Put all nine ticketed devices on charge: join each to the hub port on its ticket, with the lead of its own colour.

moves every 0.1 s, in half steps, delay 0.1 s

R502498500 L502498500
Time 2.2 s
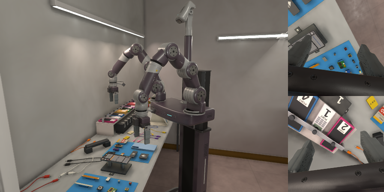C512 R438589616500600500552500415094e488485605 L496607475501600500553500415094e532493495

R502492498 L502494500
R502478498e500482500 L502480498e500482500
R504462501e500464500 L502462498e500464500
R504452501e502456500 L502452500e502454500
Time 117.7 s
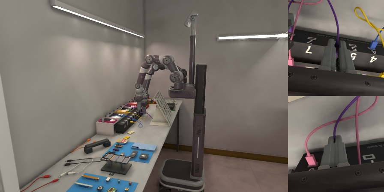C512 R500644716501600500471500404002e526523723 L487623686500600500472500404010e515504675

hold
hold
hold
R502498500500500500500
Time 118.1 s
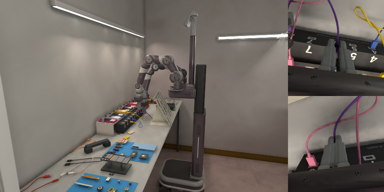C512 R500644716501600500471500404002e526523723 L486623686501600500472500404010e516504675

hold
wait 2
R502498500
hold
hold
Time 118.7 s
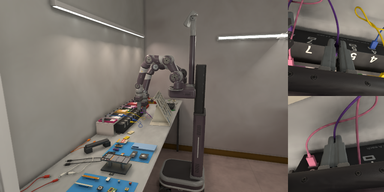C512 R500644716502600500471500404002e526522723 L487623686501600500472500404010e516504675

hold
R502498500500500500523
hold
hold
hold
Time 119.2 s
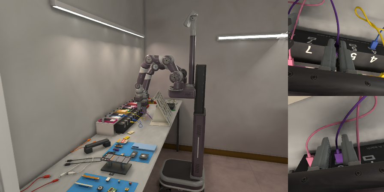C512 R500644716502600500471500404025e526522723 L487623686501600500472500404010e516504675

hold
R498476502501500504500
R489446504501500506500
R491418504
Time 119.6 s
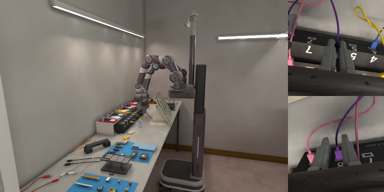C512 R499640716500600500471500404025e527521723 L486623686501600500472500404010e516504675

R499400504
R515408526
R531430556
R534460561500484498500
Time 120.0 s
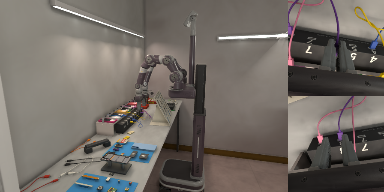C512 R500622720498600500471500404025e533504726 L487623686501600500472500404010e516504675

R529484547500462498500
R521496535500450498500
R516498528502446498500 L502498498
R517498526502446500500
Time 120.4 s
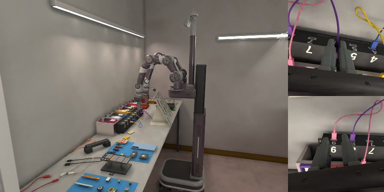C512 R505618730499600499500499400025e536498734 L487623686501600500472500404010e516504675

R519498527500446500500
R519498527500446500500
R518498529502444500500
R516498528502444500500 L509490506
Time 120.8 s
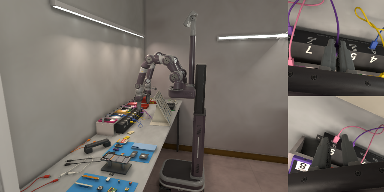C512 R509618736499600499540499408025e537497738 L487623686501600500472500404010e516504675

R517498526500446498500 L519480516
R517498526500446498500 L527476537
R517496526502446500500 L528476557
R516496528502446502500 L526478569
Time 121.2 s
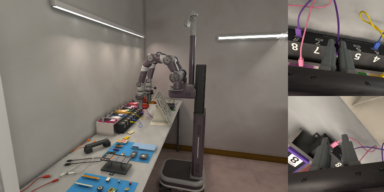C512 R512618742500600499574499433025e538496742 L490620692500600499472500404010e519501677

R516496528500446500500 L523482575
R517496526500444498500 L520488576
R517496526500444500500 L518490576
R517494526500446500500 L516490577
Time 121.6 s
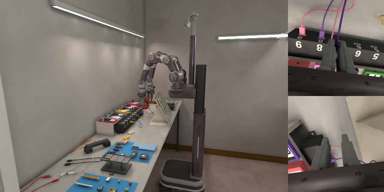C512 R515617748500600499595499469025e540495746 L495616708500600499472499404010e524500686

R517494526502446500500 L516492579
R517496526502444500500 L514496579
R515496526500444500500 L510500578
R515494526500446500500 L506504577
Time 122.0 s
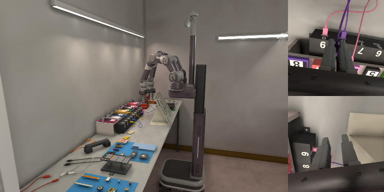C512 R519616754500600499600500510025e542493750 L497615725500600499472499404010e527502695

R517494524502446500500 L504508577
R517494524502446500500 L498514573
R517494526500446500500 L493524568
R515496524500448500500 L486530554
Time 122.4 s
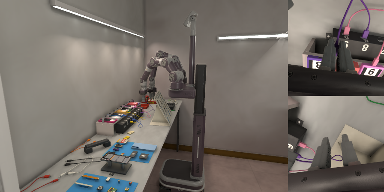C512 R522615760500600499587500549025e544492754 L497618742500600499472499404010e528510704

R514496521502452500500 L482534537
R511496517502460500500 L483530521
R510496510500472498500 L486522509
R507496504500486498500 L491512502502500500500
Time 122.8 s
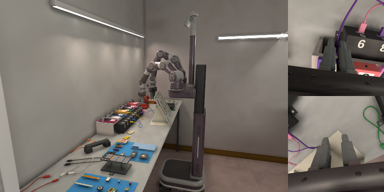C512 R524615764501600499567500575025e546491757 L493625750500600499472499404010e526521709

hold
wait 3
L500498498
R501498496 L501498496
R501498494
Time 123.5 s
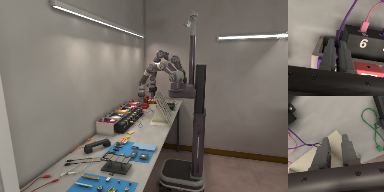C512 R525615765501600499564500577025e546491758 L492626750500600500472500404010e525523709

L501498496
hold
R500498498
hold
L498498498
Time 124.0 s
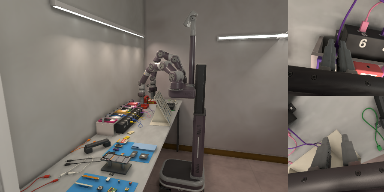C512 R525615764501600499564500577025e546491757 L492626750500600500472500404010e525523709

L494498499
L487498501
L481498504
L483498502
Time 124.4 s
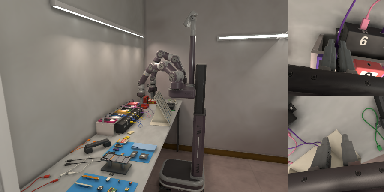C512 R525615764501600499564500577025e546491758 L491626750501600499472500404010e524524709

hold
hold
L492498500
L489498502
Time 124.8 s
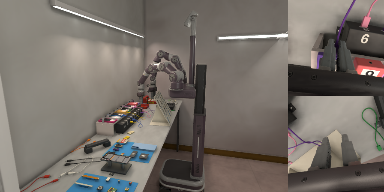C512 R525615764501600499564500577025e546491758 L489626750501600499472500404010e523525709

L487498501
hold
L494498499
L501498496
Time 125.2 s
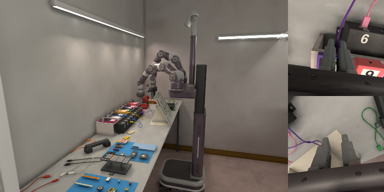C512 R525615764501600499564500577025e546491758 L489626750502600499472500404010e523526709

L503498497
hold
hold
hold
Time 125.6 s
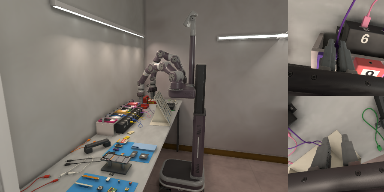C512 R525615764501600499564500577025e546491758 L489626750501600500472500404010e524524709

L503498497500500500515
hold
hold
hold
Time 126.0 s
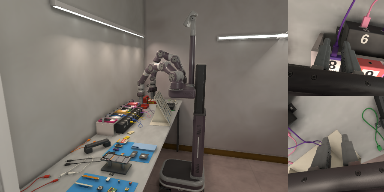C512 R525615764501600499564500577025e546491757 L490626750501600500472500404025e524524709

L501494496500498500500
L499474494500492500500
L499454487500482500500
L496448479500468500500
L494450470500454500500
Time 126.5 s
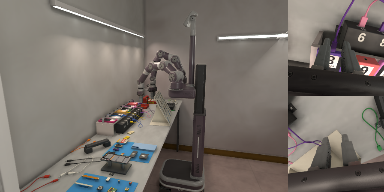C512 R525615764501600499564500577025e546491758 L489621749501600500478500402025e524520708

R500498498 L490454463500448500500
L487460456500446500500
L488466452500446500500
R499498496 L486468450498448500500
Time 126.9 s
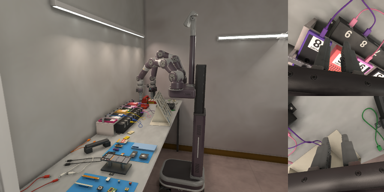C512 R525615764501600499564500577025e546491758 L487611742500600500516500401025e524510702

R491498486500496502500 L487472448498448500500
R481498473500494502500 L487474448500448500500
R470498459502490500500 L485476448500448500500
R462498449502488500500 L485478446498446500500
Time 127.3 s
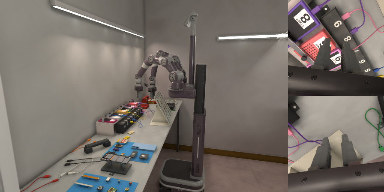C512 R522615762501600499562500578025e545492756 L484605731500600501553501415025e523503695

R461498442500488500500 L486478444498446498500
R459498442498488500500 L485478446500448500500
R457498442498488500500 L485480448500448500500
R457498444500488502500 L487480446498448500500
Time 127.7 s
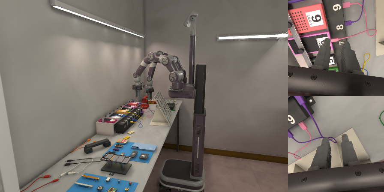C512 R514615750501600500555499584025e541493747 L481601719500600501582500443025e523497688

R457500444500488502500 L487482446498448500500
R459500442498488500500 L485482446500448500500
R459498442498486500500 L485480446500448500500
R457498444500486502500 L485480446498448500500
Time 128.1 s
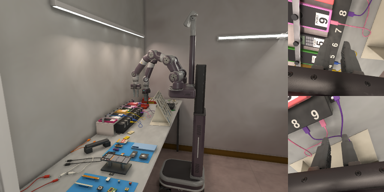C512 R504615738501600500547499588025e537497739 L477597708500600501598500480025e522493681

R459498444500488502500 L487480448498446500500
R459498444500488502500 L487480448498446500500
R459498444498488500500 L485480448500448500500
R459498446498488500500 L485480448500448500500
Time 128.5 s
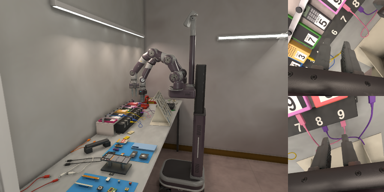C512 R494615725501600501538499593025e534501731 L474593696500600501598499521025e522490674

R458498448500488502500 L487478448498448500500
R462498451500488502500 L488476450498448500500
R469498456500490502500 L489476455498452502500
R477498466500492502500 L489478459498456502500
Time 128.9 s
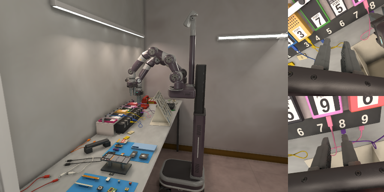C512 R485615714501600501529499596025e531507725 L471588684500600501582499558025e522487668

R485500476 L492482470500466500500
R489498485498496500500 L496488481500478500500
R495498493 L500494492
hold
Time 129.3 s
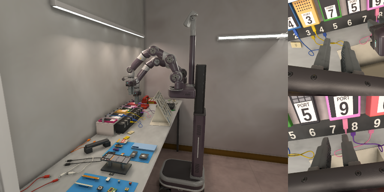C512 R480615708501600500525499597025e529510722 L469585677500600501564499577025e522486664

R502498502500500502500
hold
R502498500
hold
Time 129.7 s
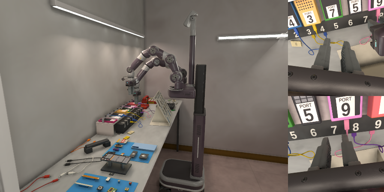C512 R480615708501600500524500597025e529511722 L469585677500600500563500577025e523485664

hold
R503498503 L503498503
R503498505 L505498505
hold
hold
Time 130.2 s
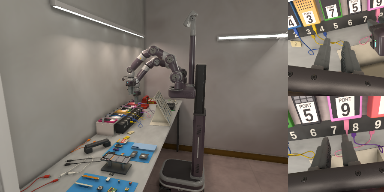C512 R480615708501600500524500597025e529510722 L469585677500600500563500577025e523485664

hold
hold
B499496500
B497489500
B494481500
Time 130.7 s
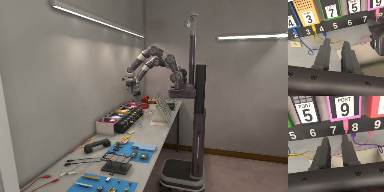C512 R480615708501600500524499597025e529510722 L469585678500600501563500577025e523485665

L507494508 B492474500
B490466499
B488459499
B486454500
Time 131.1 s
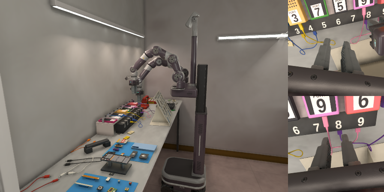C512 R488615720501600500524500597025e536510732 L477585689500600500564500577025e530485674

B485449500
B483443499
B482439499
B481436500
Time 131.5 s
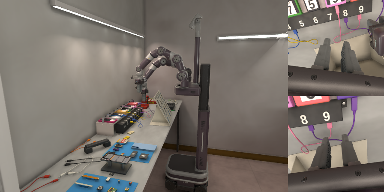C512 R501615740501600500524499597025e549510751 L490585709500600501564500577025e542485694

B481434500
B480433499
B480433499
B480433499
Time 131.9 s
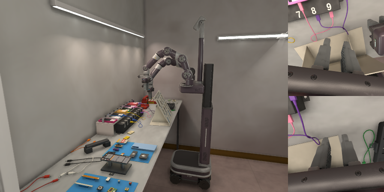C512 R518615766501600500525500597025e565510776 L507585735500600500564500577025e559485719

B481434499
B481437500
B482440500
B483444499
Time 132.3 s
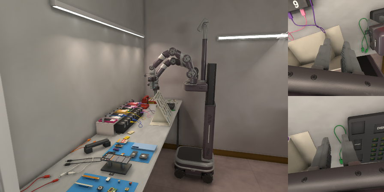C512 R535615791501600500525500597025e582511801 L524585760500600500564500577025e575485744

B485449499
B487455500
B489461500
B490467500
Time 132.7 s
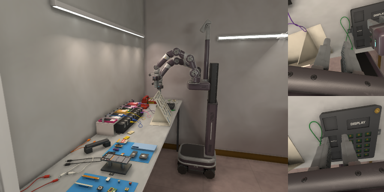C512 R548615810501600500525500597025e595511821 L536584779500600500564500577025e588485763

B492474500
B495482500
B497490499
hold
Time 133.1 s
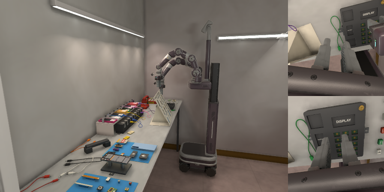C512 R554615819501600500525500597025e602511831 L542584788499600500564500577025e595485774

hold
hold
hold
hold
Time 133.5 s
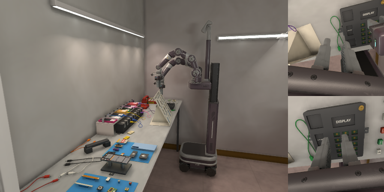C512 R553615818501600500525500597025e603511832 L542585788500600500564500577025e596485774

R516506483 L518512481
R530516457 L532530456
R543522436 L541540435
R548522422 L548546422
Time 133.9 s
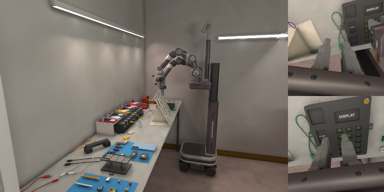C512 R558617813501600500525500597025e604511829 L546589782500600501564500577025e597485772

R550522419 L552552419
R552522421 L551554423498498500500
R551524423 L549556427
R551526423498498500500 L548558429
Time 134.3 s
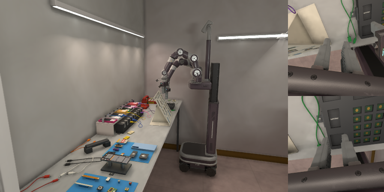C512 R568623795501600501525499597025e608513818 L557601765500600501564499577025e597487764

R549534425 L548562429
R546542428 L546566430
R540546437 L543562436
R533546450 L539554443498498502500
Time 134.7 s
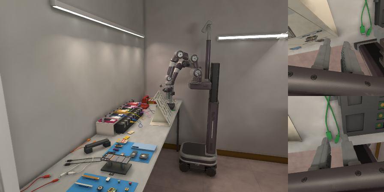C512 R578631779501600501524499597025e613519807 L567615749500600501564499577025e594493755

R524536466 L532540456
R515524479 L523524470
R508510492 L511510486
R504502499
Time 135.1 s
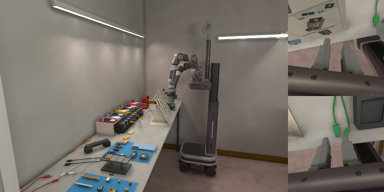C512 R583639772501600501524499597025e615527801 L572623741500600501563500578025e592499747

hold
hold
R489510506
R476524509
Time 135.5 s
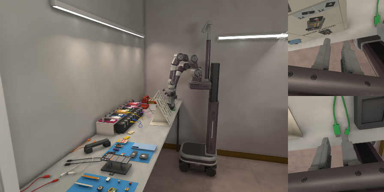C512 R582639772501600500524500597025e615527801 L572623741500600500563500578025e592499747

R467532509500498502500
R467536511
R480536508
R493534505
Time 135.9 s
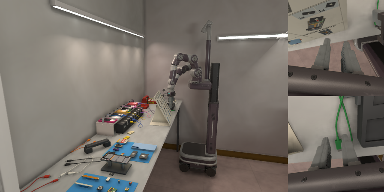C512 R575646774501600500523500597025e611536802 L572623741500600500563500578025e592499747

R500526502 L504498501
R502518500
R502514500
R502510502
